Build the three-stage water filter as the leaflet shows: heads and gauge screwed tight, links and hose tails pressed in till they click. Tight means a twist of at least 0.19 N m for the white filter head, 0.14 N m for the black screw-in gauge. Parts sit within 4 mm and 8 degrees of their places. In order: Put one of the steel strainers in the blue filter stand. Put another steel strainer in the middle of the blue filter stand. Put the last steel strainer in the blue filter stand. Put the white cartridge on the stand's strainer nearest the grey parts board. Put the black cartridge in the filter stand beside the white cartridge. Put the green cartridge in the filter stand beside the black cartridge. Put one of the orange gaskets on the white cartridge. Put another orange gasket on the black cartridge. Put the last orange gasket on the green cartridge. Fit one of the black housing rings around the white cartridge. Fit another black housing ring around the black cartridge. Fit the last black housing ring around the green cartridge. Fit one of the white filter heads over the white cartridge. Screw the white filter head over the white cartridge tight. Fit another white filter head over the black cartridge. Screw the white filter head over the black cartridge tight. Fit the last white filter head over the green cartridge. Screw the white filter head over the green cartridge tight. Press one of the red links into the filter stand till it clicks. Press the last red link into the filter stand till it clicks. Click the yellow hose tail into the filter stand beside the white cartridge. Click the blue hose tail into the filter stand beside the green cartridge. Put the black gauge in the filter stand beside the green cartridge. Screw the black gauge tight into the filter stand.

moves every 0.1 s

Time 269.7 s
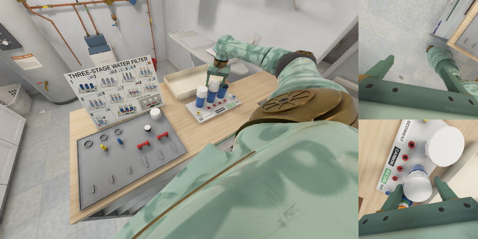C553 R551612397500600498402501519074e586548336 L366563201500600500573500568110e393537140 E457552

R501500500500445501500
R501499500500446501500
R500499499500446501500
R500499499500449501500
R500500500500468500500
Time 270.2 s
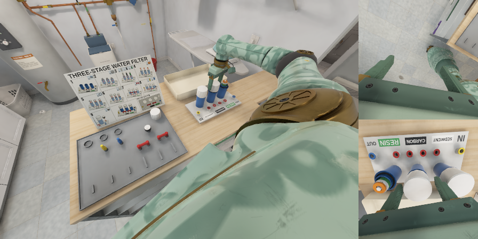C553 R551612397501600497428499431074e586548336 L366563201500600500573500568110e393537140 E457552

R500500500500488500500
hold
R500500500500500500460
R501500500500501500460
R500499500500501500460
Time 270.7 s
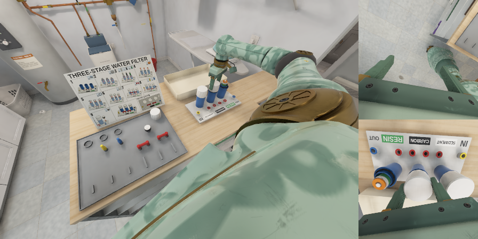C553 R552612397501600498430499428058e586548336 L366563201500600500573500568110e393537140 E457552

R499499499500500501490
R499499499500503501490
R499499499500522500490
R499499499500543500500
R499499499500553499500
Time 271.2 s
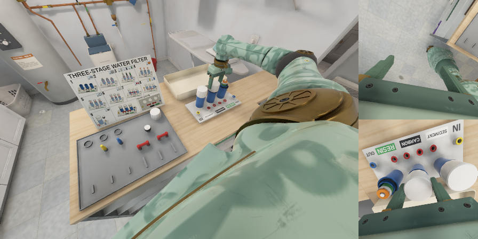C553 R552612397501600498408500462057e586548336 L366563200500600500573500568110e393537140 E457552

R499499499500555499500
R500499499500555499500
R500499499500556498500
R500499499500555498500
R500499499499554498500
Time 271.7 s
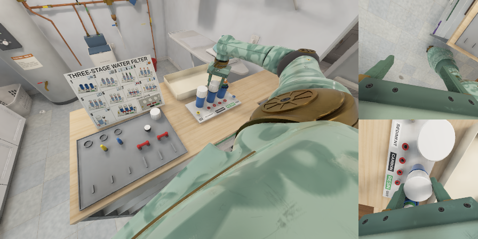C553 R552612397499600499418500557057e587547335 L366563200500600500573500568110e393537140 E457552

R500499499499555498500
R500499499498555497500
R500498499498555497500
R500498498498554498500
R500498498498554498500
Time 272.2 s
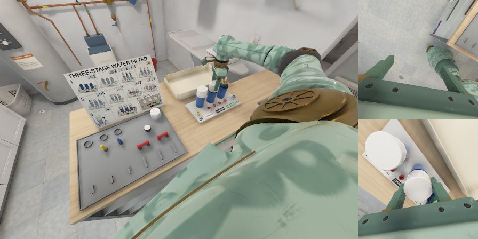C553 R552612397500600500494500600057e587546335 L366563200500600500573500568110e393537140 E457552

R499498498497555499500
R499498498498555499500
R499498498498554499500
R499498498498554500500
R499498498498555500500
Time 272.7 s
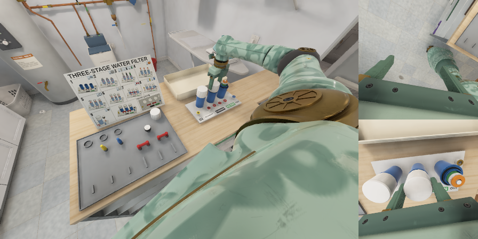C553 R552613397501600499586499551057e587546335 L366563200500600500573500568110e393537139 E457552

R499498499499555500500
R499498499499555500500
R499498499499555500500
R499498499499555500500
R499497499500555499500
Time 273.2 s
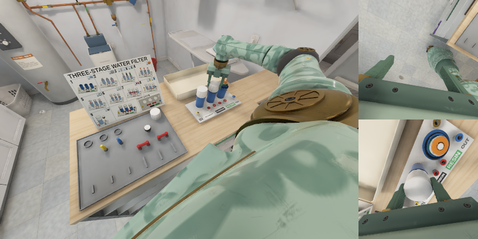C553 R552613397501600498589498455057e586546336 L366563200500600500573500568110e393537140 E457552

R499497499500554499500
R499497499499554499500
R499497499499555499500
R499497499499555498500
R499497499499551498500
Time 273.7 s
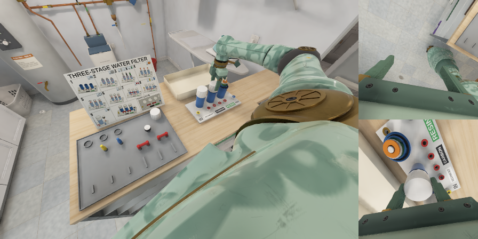C553 R551613397500600499511499401057e586546336 L366562200500600500573500568110e393537140 E457552

R499497498499532499500
R499497498499512499500
hold
hold
R499497499499500500517
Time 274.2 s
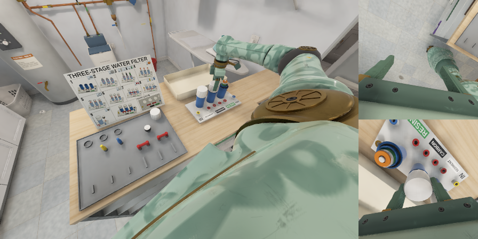C553 R552613397500600499491499400058e587546335 L366562200500600500573500568110e393537139 E457552

hold
hold
hold
R501500499499496499500
R501500499499478500500
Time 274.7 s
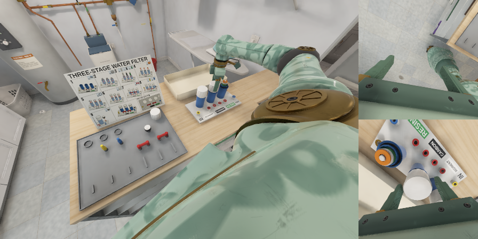C553 R551612397501600498493498400074e586546336 L366563201500600500573500568110e393537140 E457552

R500499500500458501500e500497500
R500500500500447501500
R500499500500445501500
R501500499500445501500
R500499500500446501500
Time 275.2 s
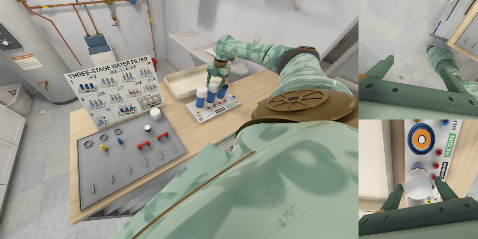C553 R552612397501600498580498440074e586546336 L366563201500600500573500568110e393537140 E457552

R500500500500446501500
R500500500500445501500
R501500500500445501500
R500500500500446501500
R500499499500446501500
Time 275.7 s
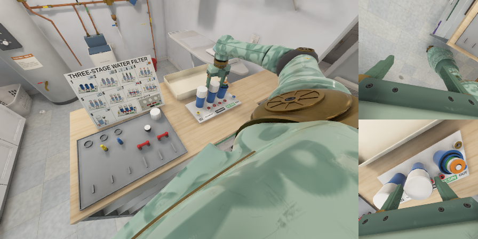C553 R551612397501600498594500535074e586547336 L366563201500600500573500568110e393537140 E457552

R500499499500446501500
R501500500500445501500
R500500500500445501500
R500500500501446501500
R500500500501446501500
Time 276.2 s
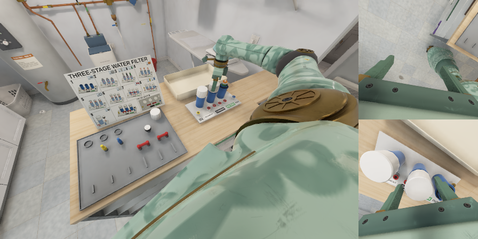C553 R551612397500600498522502598074e586547336 L366563201500600500573500568110e393537140 E457552

R501499500500446501500
R501499499500445500500
R500499500500445501500
R500500500500446501500e500498500
R500500500500446501500
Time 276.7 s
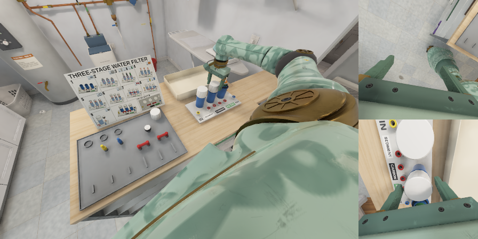C553 R551612397501600497430502571074e586548336 L366563201500600500573500568110e393537140 E457552

R501499500501446501500
R501500499500445501500
R500500500500445501500
R499500500500446501500
R500500500500446501500
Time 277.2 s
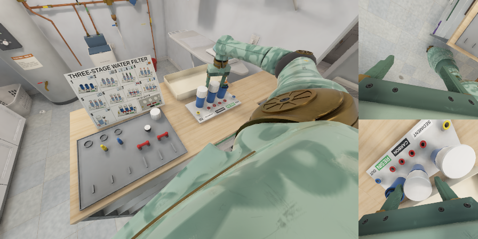C553 R551612397501600498402501479074e586548336 L366563201500600500573500568110e393537140 E457552

R501499500500446501500
R501499500500449501500
R500500499500468501500
R500500500500488501500
R500499500500498500500
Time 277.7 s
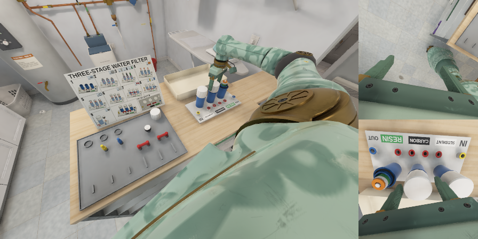C553 R552612397501600498430499428074e586549336 L366563201500600500573500568110e393537140 E457552

R500499500500500500460
R500500500500500500460
R500500500500500500460
R499500499500500500490
R499500499500504500490
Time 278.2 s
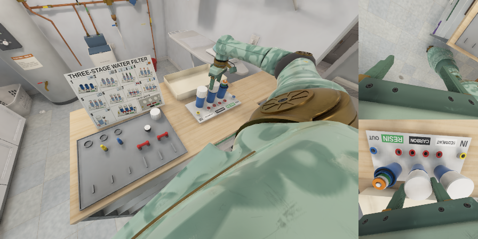C553 R552612397501600498430499428057e586549336 L366563201500600500573500568110e393537140 E457552

R499500499500523500490
R499500499500543499500
R499500499500553499500
R500500499500555499500
R500500499500555498500
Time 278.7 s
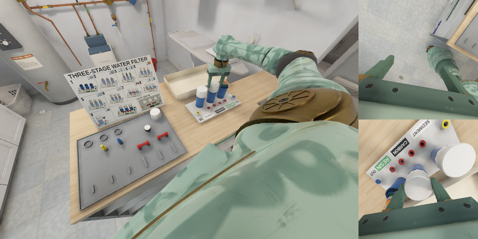C553 R552612397500600498400500501057e586548335 L366563201500600500573500568110e393537140 E457552

R500499499500555498500
R500499499499555498500
R500499499499555498500
R500499499499555497500
R500499499498554497500
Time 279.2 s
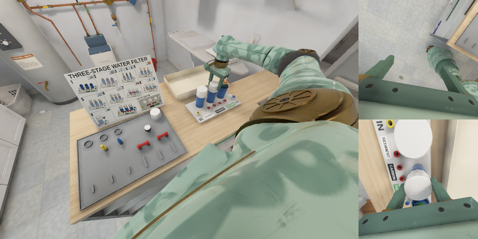C553 R551612397500600500447500585057e587547335 L366563201500600500573500568110e393537140 E457552

R500499499498554498500
R500499498498555499500
R500499498497555499500
R499499498497554499500
R499499498498554500500
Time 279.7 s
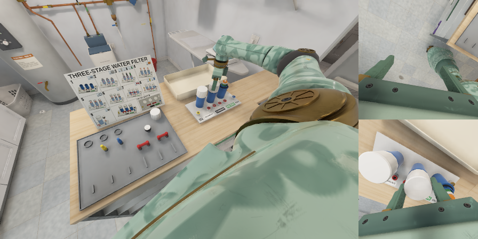C553 R552613397502600499542500591057e587547335 L366563201500600500573500568110e393537140 E457552

R499499498498555500500
R499498499498555500500
R499498499499555500500
R499498499500555500500
R499498499500555500500
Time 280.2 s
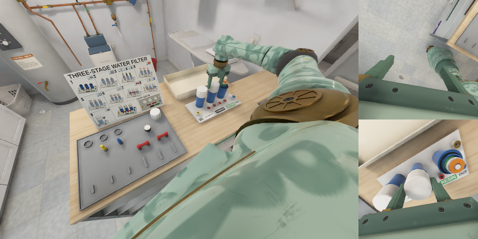C553 R552613397501600498599499513057e586547336 L366563201500600500573500568110e393537139 E457552

R499498499500554500500
R499498499500554499500
R499498499500555499500
R499498499500555499500
R499498499500555498500
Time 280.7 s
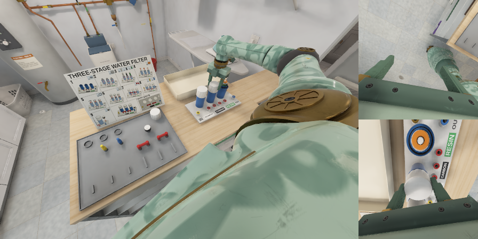C553 R552613397500600498565499424057e586546336 L366563201500600500573500568110e393537140 E457552

R499498499499554498500
R499497499499554499500
R499497498499551499500
R499497498499533499500
hold
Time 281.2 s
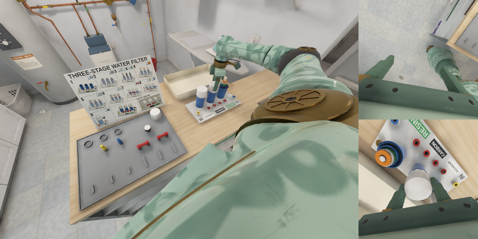C553 R552613397501600499492499400057e587546335 L366563201500600500573500568110e393537139 E457552

R499497499499502500500
hold
hold
R499497499499500500517
hold
hold
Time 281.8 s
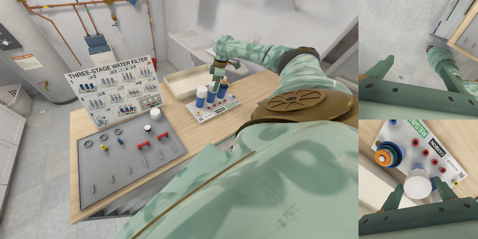C553 R551612397501600499491499400074e586546336 L366563201500600500573500568110e393537140 E457552

hold
R500500500499496500500
R500500499500479500500e499497502
R500500499500460501500
R501499500500450501500
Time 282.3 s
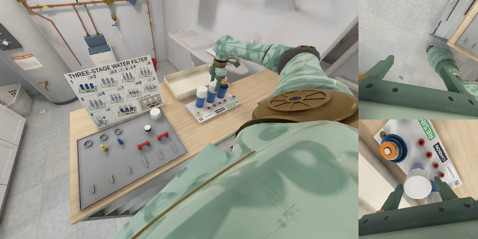C553 R551612397501600498520498402074e586545336 L366563201500600500573500568110e393537140 E457552

R501500500500448501500
R500500500500448501500
R500499500500448501500
R501500499500449501500
R500500499500449501500
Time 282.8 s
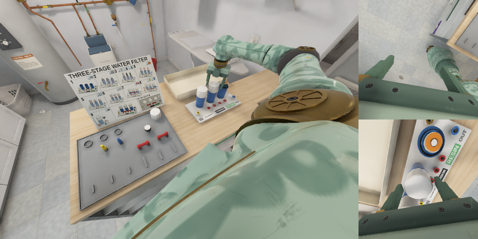C553 R552612397501600498592499460074e586546336 L366563201500600500573500568110e393537140 E457552

R500500500500448500500
R500500500500448500500
R500499500500449501500
R500499500500448501500
R501500500500448501500
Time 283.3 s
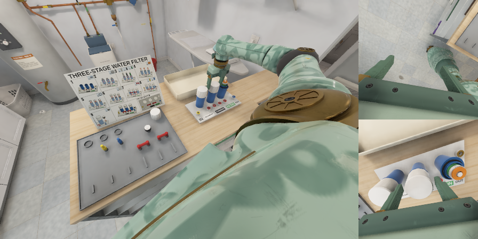C553 R551612397501600498586500551074e586547336 L366563201500600500573500568110e393537140 E457552

R500500499500448501500
R500499499500449501500
R500499500500449500500
R500500500500448500500
R500500500500448501500
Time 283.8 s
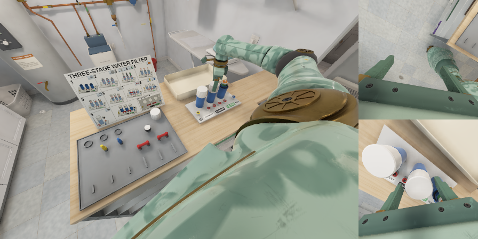C553 R551612397501600498508502600074e586548336 L366563201500600500573500568110e393537140 E457552

R501500500500449501500
R501499500500449501500
R501500500500448501500e501498499
R500500500500448501500
R500499500501448501500
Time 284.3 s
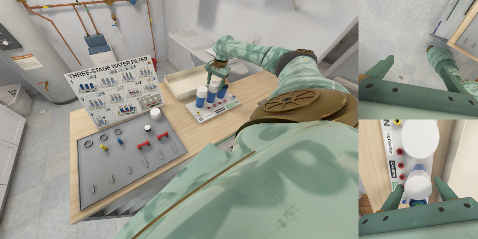C553 R551612397501600497424502565074e586548336 L366563201500600500573500568110e393537140 E457552

R500500499500448501500
R501499500500449501500
R500500500500452501500
R500500500500469501500
hold
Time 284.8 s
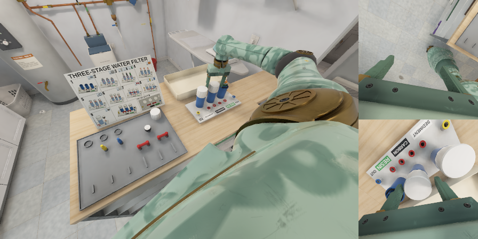C553 R551612397501600497401500487074e586548336 L366563201500600500573500568110e393537140 E457552

hold
R501499500500500500460
R501499500500500500460
R500499500501500500460
R499500499501501500490
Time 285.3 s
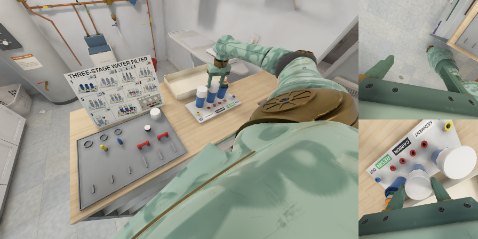C553 R552612397501600498401500486058e586548336 L366563201500600500573500568110e393537140 E457552

R499500499500504500490
R499500499500522499490
R499499499500541499500
R500499499500551499500
R500499499500554498500
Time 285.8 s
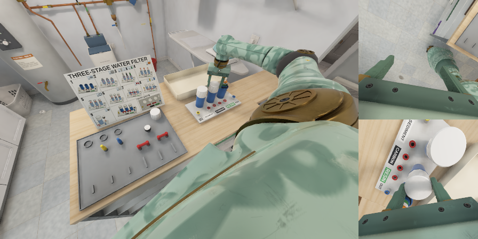C553 R551612397500600498406501535058e586548335 L366563201500600500573500568110e393537140 E457552

R500499499499554498500
R500499499499554498500
R500499499499553498500
R500499499499553498500
R500499499498554498500
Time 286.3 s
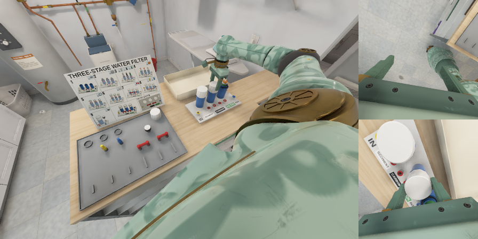C553 R551612397500600499468501595058e587547335 L366563201500600500573500568110e393537140 E457552

R500499499498554498500
R500499498498553499500
R500499498498553499500
R500499498498554499500
R500498498498554500500
